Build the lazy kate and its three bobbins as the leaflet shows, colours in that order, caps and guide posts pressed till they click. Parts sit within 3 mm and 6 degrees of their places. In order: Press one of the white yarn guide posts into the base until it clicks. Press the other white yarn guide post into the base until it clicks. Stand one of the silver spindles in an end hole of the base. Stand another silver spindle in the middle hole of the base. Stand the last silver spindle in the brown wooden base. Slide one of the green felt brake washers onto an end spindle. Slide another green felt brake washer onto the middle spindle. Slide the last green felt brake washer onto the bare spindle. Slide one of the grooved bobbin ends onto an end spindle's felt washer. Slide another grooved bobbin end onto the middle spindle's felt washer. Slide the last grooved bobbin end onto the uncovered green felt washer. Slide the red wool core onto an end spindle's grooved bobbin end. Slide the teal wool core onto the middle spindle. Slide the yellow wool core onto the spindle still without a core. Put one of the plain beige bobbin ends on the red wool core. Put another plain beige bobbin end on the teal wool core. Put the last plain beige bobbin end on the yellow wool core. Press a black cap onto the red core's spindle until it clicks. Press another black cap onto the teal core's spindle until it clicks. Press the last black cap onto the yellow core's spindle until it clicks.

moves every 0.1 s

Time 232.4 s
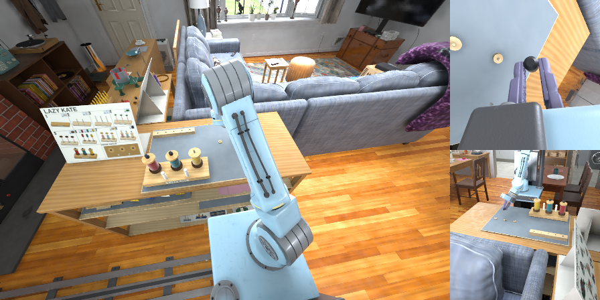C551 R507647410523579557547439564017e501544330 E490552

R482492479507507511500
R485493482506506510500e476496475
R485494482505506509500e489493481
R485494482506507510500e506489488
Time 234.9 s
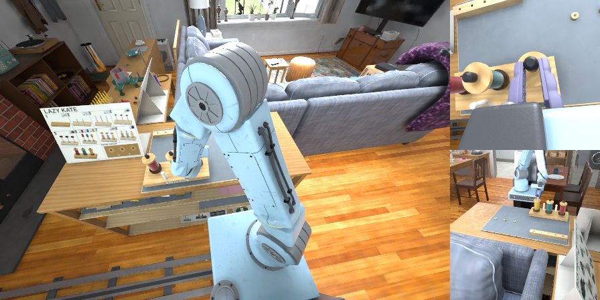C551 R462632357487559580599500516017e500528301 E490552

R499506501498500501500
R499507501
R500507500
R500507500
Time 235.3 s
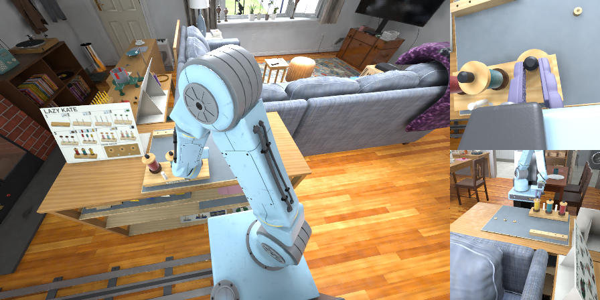C551 R462635357487560579599501516017e499529303 E490552

R500508500
R500507500
R500506500
hold
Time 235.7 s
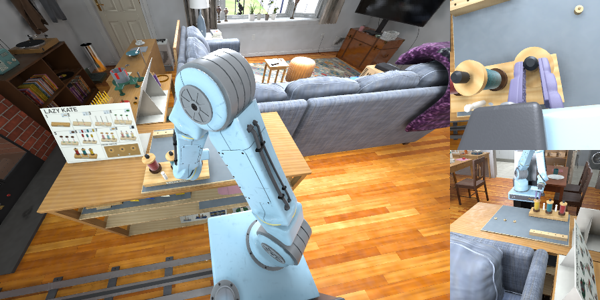C551 R462637357487559579599501516017e497531304 E490552

hold
hold
R500502500
R500500500498500500514
R500500500499500500511
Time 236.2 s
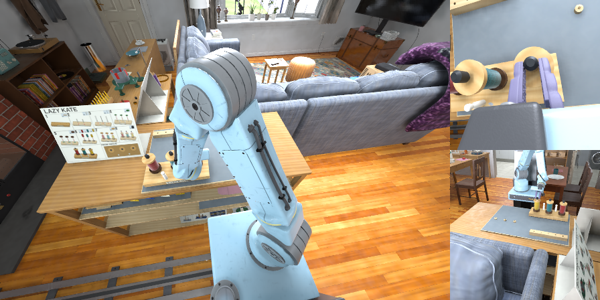C551 R462637357487560579599501516020e497531304 E490552

hold
hold
R500499500
R499496500
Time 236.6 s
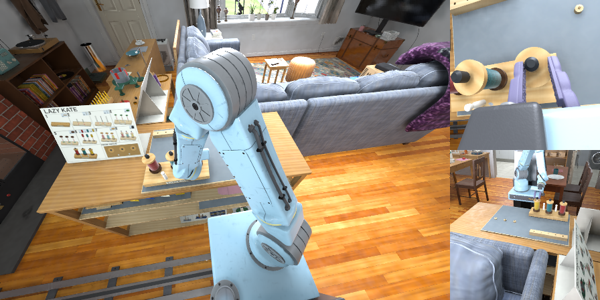C551 R462636357487560579599501516028e497531304 E490552

R498491500
R499482500
R500475500498500499540e518485481
R503472500494500499540
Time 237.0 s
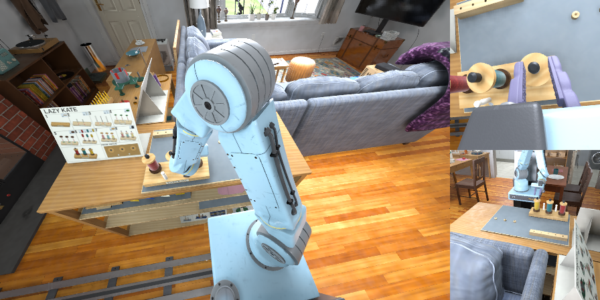C551 R461628357487562577599500516032e502527299 E490552

R506473500491500498540
R510477501489500498535
R512480501488500498500e531489491
R515482502488500498500e530491494
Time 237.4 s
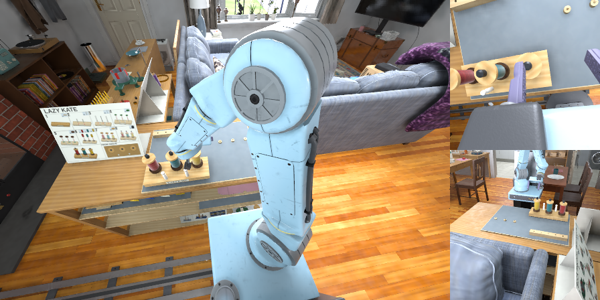C551 R466618357489574566599500516072e515520293 E490552

R519484503488500498500e528492494
R519486502488499498500e525494495
R522488503488499498500e522495496
R524490504487499498500
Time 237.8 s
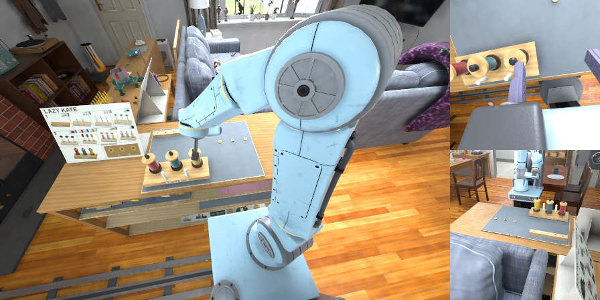C551 R475612359491585552599500516072e526518290 E490552

R525493503487500498500
R525494503488500498500
R524495503489499498500
R519497503493499499500
